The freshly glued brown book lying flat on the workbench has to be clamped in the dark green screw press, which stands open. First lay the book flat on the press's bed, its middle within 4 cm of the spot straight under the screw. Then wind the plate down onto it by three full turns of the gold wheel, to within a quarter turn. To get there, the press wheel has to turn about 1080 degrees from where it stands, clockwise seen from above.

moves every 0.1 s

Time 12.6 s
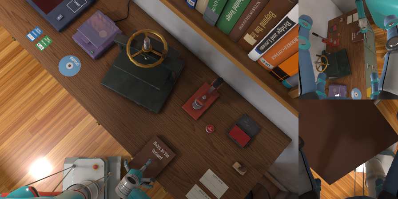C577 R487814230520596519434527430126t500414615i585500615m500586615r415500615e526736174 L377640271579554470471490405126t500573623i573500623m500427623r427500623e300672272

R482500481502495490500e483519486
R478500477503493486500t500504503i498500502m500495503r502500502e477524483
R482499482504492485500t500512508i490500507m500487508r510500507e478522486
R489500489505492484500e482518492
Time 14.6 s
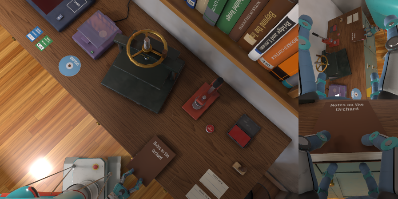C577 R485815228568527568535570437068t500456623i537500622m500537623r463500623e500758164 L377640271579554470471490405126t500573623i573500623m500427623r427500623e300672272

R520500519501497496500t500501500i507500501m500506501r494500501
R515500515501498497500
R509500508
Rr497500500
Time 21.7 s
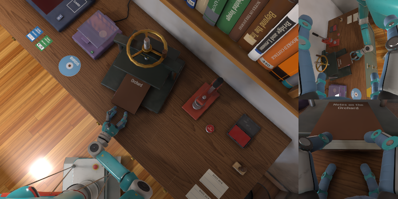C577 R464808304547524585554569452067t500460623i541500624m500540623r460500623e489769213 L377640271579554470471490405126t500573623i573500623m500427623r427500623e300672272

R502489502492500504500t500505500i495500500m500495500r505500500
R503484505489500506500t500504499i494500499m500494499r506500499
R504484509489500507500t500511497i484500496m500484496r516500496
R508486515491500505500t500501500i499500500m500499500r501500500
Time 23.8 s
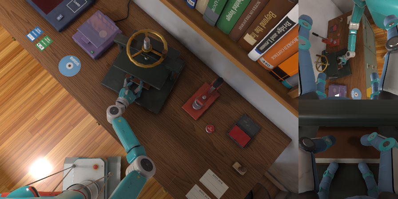C577 R484802340544537581549566443056t500466623i535500623m500535623r465500623e492758236 L377640271579554470471490405126t500573623i573500623m500427623r427500623e300672272

R488480473501500505500t500487500i513500500m500512500r488500500
R488467471501501508500t500480500i521500500m500521500r480500500
R493456478501501509500t500475500i526500500m500526500r474500500
R499449488502502510500t500473500i528500500m500528500r472500500
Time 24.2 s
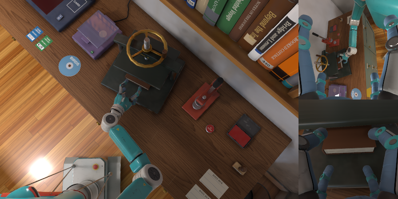C577 R479790330541541582542571443092t500447624i552500624m500552624r448500624e500758228 L377640271579554470471490405126t500573623i573500623m500427623r427500623e300672272

R503445494502502511500t500473495i528500494m500529494r471500494
R504444496502501512500t500474489i528500488m500528488r472500488
R505444497502501511500t500474483i528500483m500529483r472500483
R505445497502502511500t500474481i528500479m500528479r472500479
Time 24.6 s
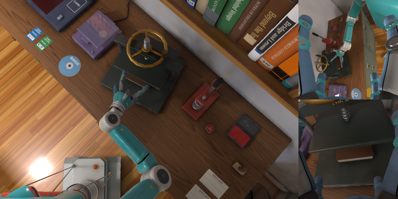C577 R480767328535545582528578445126t500414615i586500615m500586615r415500615e507752229 L377640271579554470471490405126t500573623i573500623m500427623r427500623e300672272

R506445499501502512500t500481484i520500483r480500483e508487509
R508446503501501512500e506486512
R512448510502501511500
R516452518502502511500
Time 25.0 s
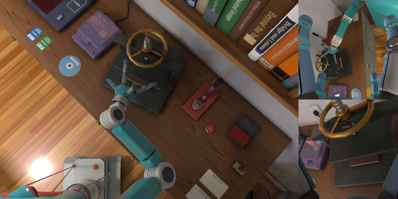C577 R484744330529549582513583446126t500396600i604500601m500604600r396500600e511745234 L377640271579554470471490405126t500573623i573500623m500427623r427500623e300672272

R520460528501502510500
R523468535501501509500
R525478541501501507500e495484522
R526486544501501506500e491485523
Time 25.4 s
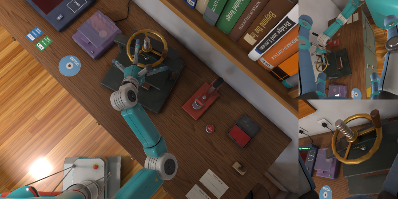C577 R493731344524552582500584446126t500396600i604500600m500604600r396500600e511737244 L377640271579554470471490405126t500573623i573500623m500427623r427500623e300672272

R525492545501500505500e490484523
R526494545501500504500e489481524
R526496545501500503500e486479526
R525496545501501503500
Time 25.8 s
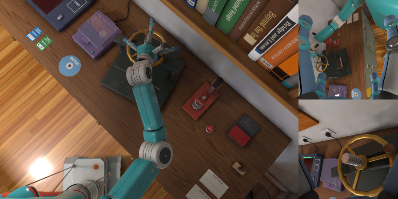C577 R504728365520553582494585447126t500396600i604500600m500604600r396500600e506728255 L377640271579554470471490405126t500573623i573500623m500427623r427500623e300672272

R522496542501501503500
R519496539501500503500e483461527
R516497531501500503500e485460523
R516496523
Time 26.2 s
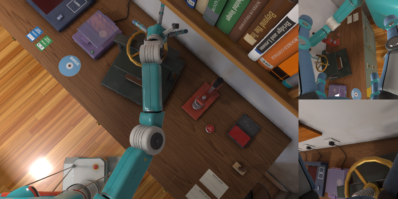C577 R513727382518553583489585448126t500396600i604500600m500604600r396500600e498713266 L377640271579554470471490405126t500573623i573500623m500427623r427500623e300672272

R509498512
R502498504500500500500
hold
hold
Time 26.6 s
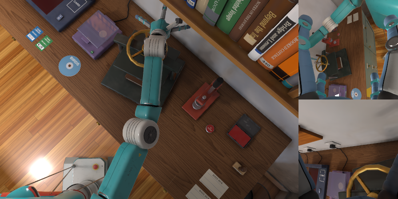C577 R515726385518553583489585448126t500396600i604500600m500604600r396500600e494707270 L377640271579554470471490405126t500573623i573500623m500427623r427500623e300672272

hold
hold
hold
R500498498
hold
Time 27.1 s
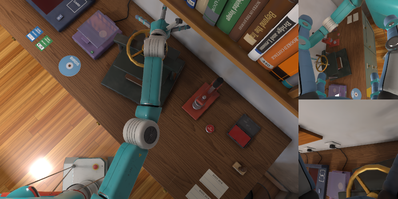C577 R515726385518553583489585448126t500396600i604500600m500604600r396500600e494707270 L377640271579554470471490405126t500573623i573500623m500427623r427500623e300672272

hold
hold
R500501497504500499500
R500503494507500498500
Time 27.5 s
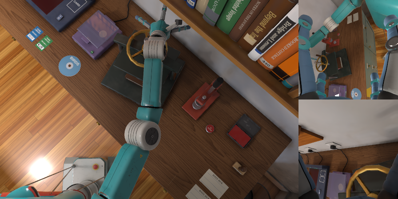C577 R515727384519550585490587451126t500396600i604500600m500604600r396500600e495709269 L377640271579554470471490405126t500573623i573500623m500427623r427500623e300672272

R500509492510500498500
R500512492511500498500
R499516494
R499517496
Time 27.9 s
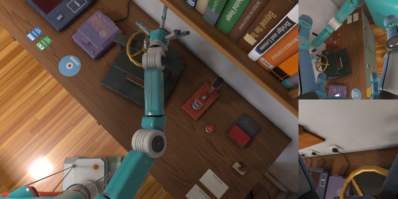C577 R515733382520540590492592461126t500396600i604500600m500604600r396500600e500720263 L377640271579554470471490405126t500573623i573500623m500427623r427500623e300672272

R498512493499500500500
R498505488497500501500
R494501483494500502500
R488501481492500502500
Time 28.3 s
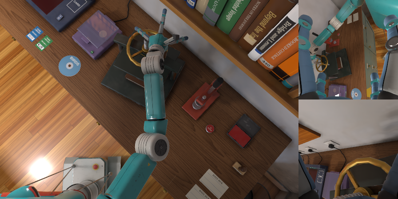C577 R513736377519545587491589456126t500396600i604500600m500599606r396500600e503723259 L378640271579554470471490405126t500573623i573500623m500427623r427500623e300672272

R480503484491500502500m500505494
R472503487490500503500m500509490
R465502494492500503500m500510488
R462501501494500503500m500511486
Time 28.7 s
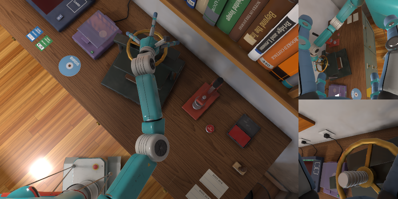C577 R503738374518554582490584446126t500396600i604500600m500601603r396500600e503724259 L378640271579554470471490405126t500573623i573500623m500427623r427500623e300672272

R463499506499501502500m500510487
R465496511504501501500m500509488
R470494516508501501500m500507489
R477493521509501501500
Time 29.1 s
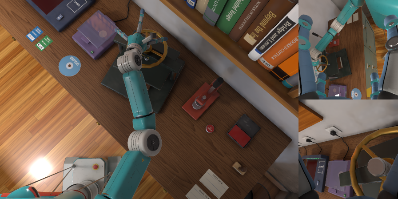C577 R492737378519550585491587451126t500396600i604500600m500605599r396500600e496724263 L378640271579554470471490405126t500573623i573500623m500427623r427500623e300672272

R484493524510500500500m500507490
R491493525510500500500
R498494521509501500500
R502495516507501500500
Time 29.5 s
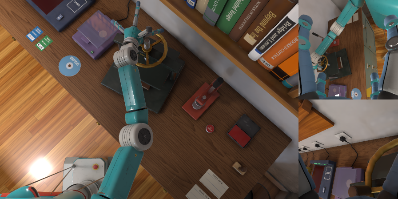C577 R490736387520540589492591460126t500396600i604500600m500605598r396500600e489722268 L377640271579554470471490405126t500573623i573500623m500427623r427500623e300672272

R505496511506501500500
R505495507505500500500
R503488503
R501481499501500500500m500506492
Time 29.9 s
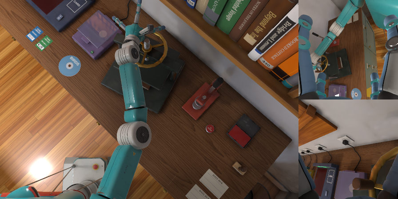C577 R491733389520537591492593464126t500396600i604500600m500605599r396500600e487720269 L377640271579554470471490405126t500573623i573500623m500427623r427500623e300672272

R501480487496500501500
R503487473490500502500m500503495
R516495466487500502500m500502497e526504486
R528500469488500502500m500501499
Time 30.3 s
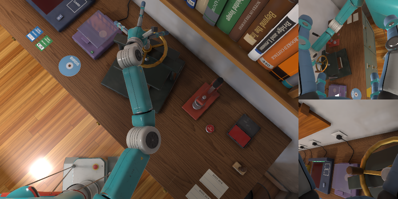C577 R495729378519551584489586450126t500396600i604500600m500604600r396500600e496720265 L377640271579554470471490405126t500573623i573500623m500427623r427500623e300672272

R538501482495500501500
R542497496503500500500
R535495511510500498500
R522494521514500497500
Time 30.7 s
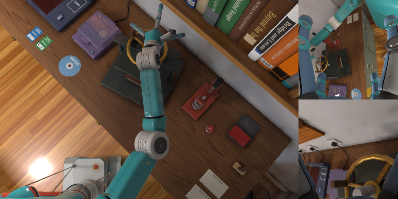C577 R511729379519545587490589456126t500396600i604500600m500604600r396500600e503719261 L378640271579554470471490405126t500573623i573500623m500427623r427500623e300672272

R509496516510500498500
R502497506504500499500
hold
hold
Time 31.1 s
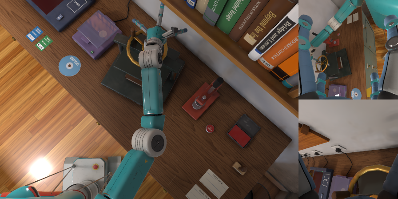C577 R512728383520539590492592462126t500396600i604500600m500604600r396500600e500719263 L377640271579554470471490405126t500573623i573500623m500427623r427500623e300672272

R500503509504500499500
R499509518508500498500
R499513514
R501514503
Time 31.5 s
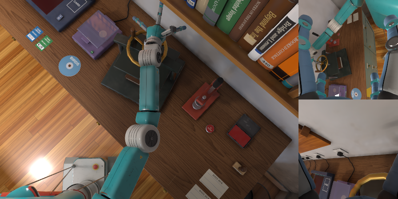C577 R512733388520532592493595469126t500396600i604500600m500604600r396500600e495718266 L377640272579554470471490405126t500573623i573500623m500427623r427500623e300672272

R505508493498500500500e507502495
R508504486496500501500
R507501480494500502500
R504503475491501502500m500505494
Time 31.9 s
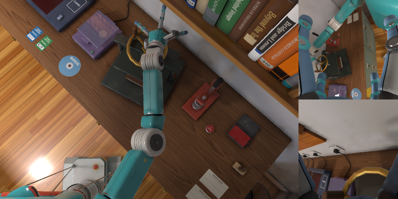C577 R514735383520538591491593463126t500396600i604500600m500598607r396500600e500720263 L377640272579554470471490405126t500573623i573500623m500427623r427500623e300672272

R496503472489500502500m500508491
R486504472488500502500m500510488
R476504479488500502500m500513484
R467505487488500503500m500515481
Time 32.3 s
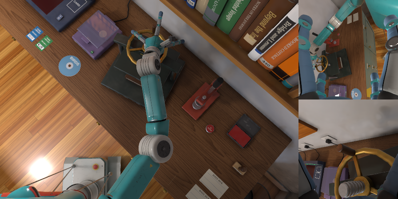C577 R509737374519551584490586450126t500396600i604500600m500598607r396500600e506722258 L378640271579554470471490405126t500573623i573500623m500427623r427500623e300672272

R462504496491500503500m500515481
R460501503m500514480
R462497509502500501500m500512482
R465493515507500501500
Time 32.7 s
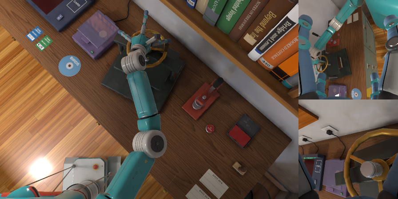C577 R495738376519553583491585448126t500396600i604500600m500605599r396500600e500722262 L378640271579554470471490405126t500573623i573500623m500427623r427500623e300672272

R473492521510501501500
R481492526511501501500
R493492529512501500500
R503493528512501499500
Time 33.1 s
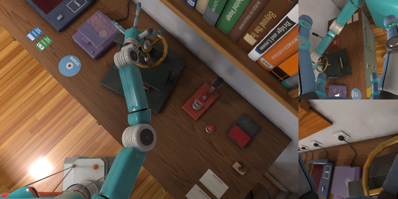C577 R490736387520541589493591460126t500396600i604500600m500606598r396500600e492721267 L377640271579554470471490405126t500573623i573500623m500427623r427500623e300672272

R512494522511500499500
R519494515511500499500
R525495508509501499500
R527496503507500498500m500508487
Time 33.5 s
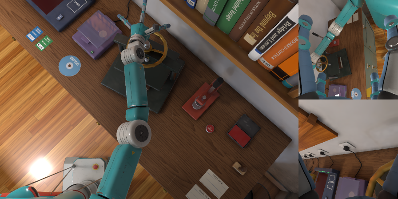C577 R498734392520530593492595471126t500396600i604500600m500605598r396500600e487718270 L377640271579554470471490405126t500573623i573500623m500427623r427500623e300672272

R528497499505500498500
R529497496
R529498492500500498500
R528500489498500498500m500508487
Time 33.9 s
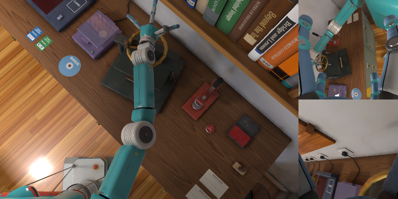C577 R507733391520528594492596473126t500396600i604500600m500605599r396500600e491717269 L377640272579554470471490405126t500573623i573500623m500427623r427500623e300672272

R526501484495500499500
R522502480492500499500
R516503474490499499500
R508503470489499500500e527507480
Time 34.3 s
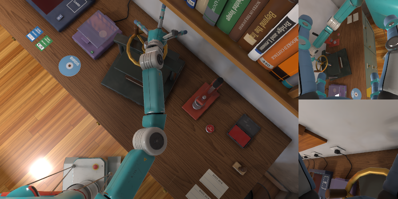C577 R514735383520538591490593464126t500396600i604500600m500604600r396500600e501717263 L377640272579554470471490405126t500573623i573500623m500427623r427500623e300672272

R498504469488499501500m500509485
R489504473489499501500
R490502482492499500500m500510484
R494500491
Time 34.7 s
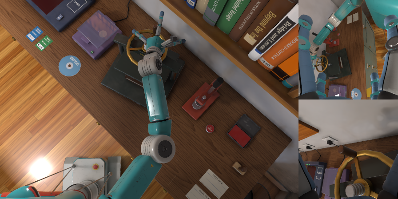C577 R511737375519548586490588453126t500396600i604500600m500604600r396500600e508719257 L377640271579554470471490405126t500573623i573500623m500427623r427500623e300672272

R498499497498500501500
Rm500510484
R498498498
R496498497498500501500
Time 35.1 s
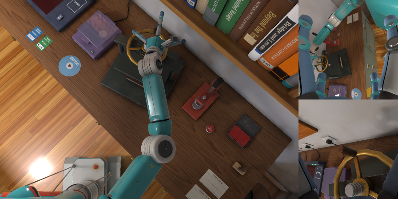C577 R511737375519548585490587453126t500396600i604500600m500604600r396500600e508719257 L377640271579554470471490405126t500573623i573500623m500427623r427500623e300672272

R485500495495501502500
R473502493492501503500m500510483
R463501497493500503500m500510483
R460499504m500510483
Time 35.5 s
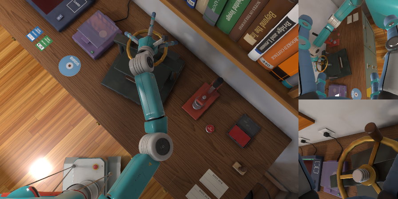C577 R502739374518556581490583445126t500396600i604500600m500605599r396500600e506719259 L378640271579554470471490405126t500573623i573500623m500427623r427500623e300672272

R461496511503500501500m500510483
R466493516508501500500
R474492522510501500500
R483492527511501500500m500509484
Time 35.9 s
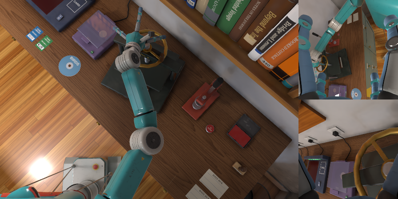C577 R491737381519548586492588453126t500396600i604500600m500606598r396500600e498719264 L378640271579554470471490405126t500573623i573500623m500427623r427500623e300672272

R494492529512501500500m500509484
R504492528512501500500
R512493522512500499500m500509485
R519494515511500498500
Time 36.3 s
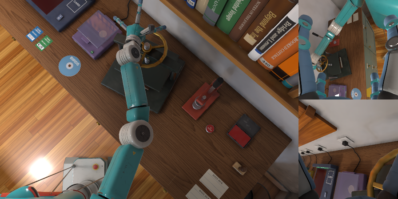C577 R493735391520535592493594466126t500396600i604500600m500606598r396500600e489717269 L377640271579554470471490405126t500573623i573500623m500427623r427500623e300672272

R525495508509500498500m500509485
R527496504508500498500m500509485
R528497499m500508485
R529498496
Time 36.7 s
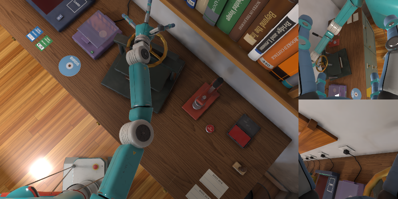C577 R502734392520528594493596473126t500396600i604500600m500605598r396500600e490716269 L377640271579554470471490405126t500573623i573500623m500427623r427500623e300672272

R529499492500500498500
R528499488498500499500m500508485
R526500484495500499500m500509485
R523501480492500499500m500509485
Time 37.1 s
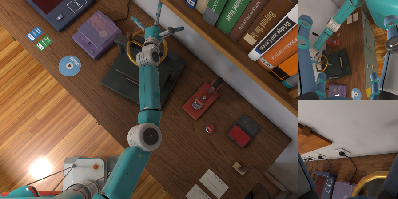C577 R511734388520532593491595469126t500396600i604500600m500605599r396500600e496715266 L377640272579554470471490405126t500573623i573500623m500427623r427500623e300672272

R517503474490499499500
R508503470489499500500m500509484
R497504470488499500500m500510484e523503482
R486505473488499501500m500510483
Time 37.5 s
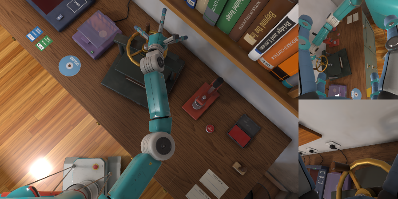C577 R513736378519545587490589457126t500396600i604500600m500604600r396500600e507715259 L378640271579554470471490405126t500573623i573500623m500427623r427500623e300672272

R476505480488499502500m500510483
R469503487489500502500m500510482
R463502496492500502500m500510482
R462499502m500510482
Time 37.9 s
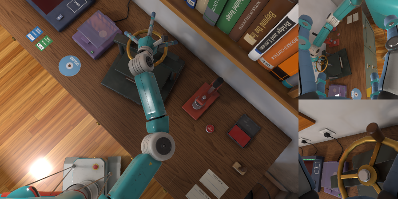C577 R502739374519555581490584446126t500396600i604500600m500605599r396500600e507715259 L378640271579554470471490405126t500573623i573500623m500427623r427500623e300672272

R467497506500500502500m500510482
R473495507503501501500m500510482
R481494507504501501500m500510482
R486495506504500502500m500509482
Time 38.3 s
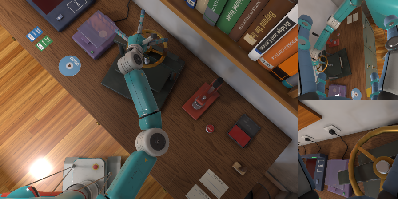C577 R493738377519552583491585449126t500396600i604500600m500605599r396500600e503716262 L378640271579554470471490405126t500573623i573500623m500427623r427500623e300672272

Rm500509482
R494497501m500509483
Rm500509483
R496497501501501501500m500509483
R496497501m500509483
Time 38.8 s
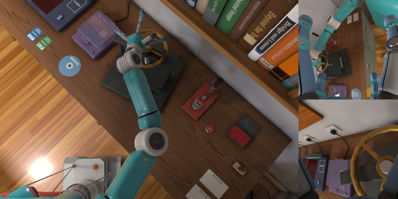C577 R492738377519552584491586449126t500396600i604500600m500605598r396500600e502716263 L378640271579554470471490405126t500573623i573500623m500427623r427500623e300672272

Rm500509483
R496495500m500509483
R498487498m500509483
R500477496m500509483
R501462496m500509483
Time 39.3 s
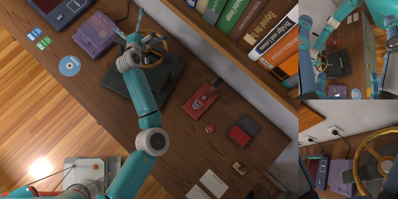C577 R492734376518551584490586450126t500396600i604500600m500605599r396500600e503715263 L377640271579554470471490405126t500573623i573500623m500427623r427500623e300672272

R500453492m500504495
R496457478m500501498
R492468462m500501499
R490481453e526503477
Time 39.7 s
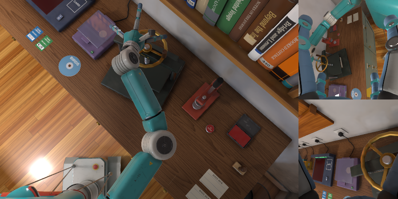C577 R491717368519551584490586450126t500396600i604500600m500604600r396500600e510709259 L377640271579554470471490405126t500573623i573500623m500427623r427500623e300672272

R490487452m500501499
R492492461
R494495473
R497497486
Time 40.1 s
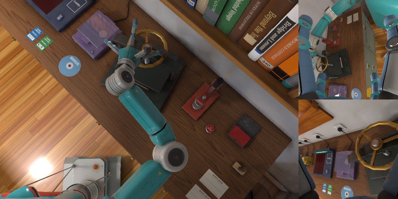C577 R487714351519551584489586450126t500396600i604500600m500604601r396500600e518709251 L377640271579554470471490405126t500573623i573500623m500427623r427500623e300672272

hold
hold
hold
hold
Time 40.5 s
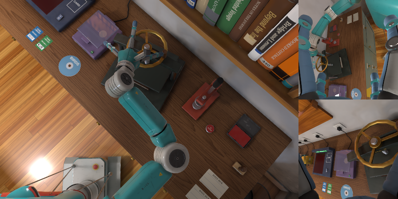C577 R487714351519551584489586450126t500396600i604500600m500604600r396500600e518709251 L377640271579554470471490405126t500573623i573500623m500427623r427500623e300672272

hold
hold
hold
hold
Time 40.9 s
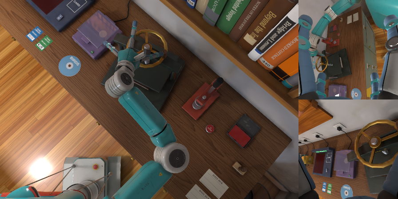C577 R487714351519551584489586450126t500396600i604500600m500604600r396500600e518709251 L377640271579554470471490405126t500573623i573500623m500427623r427500623e300672272

done
